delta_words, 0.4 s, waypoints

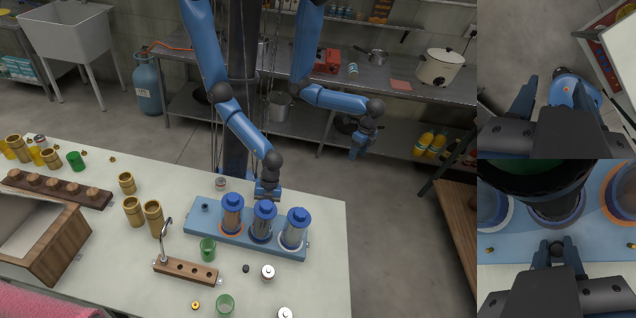R 148 869 583, -4 93 -36, -99 0 10, 23. L 549 774 830, 5 100 -8, -85 0 -53, 56. Base. Camera 925, 4 70 71, 100 -6 0

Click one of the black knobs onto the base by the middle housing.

R up 1 away 1 tipaway 1 close 23 L right 1 down 1 near 3 tipaway 0 B500500501
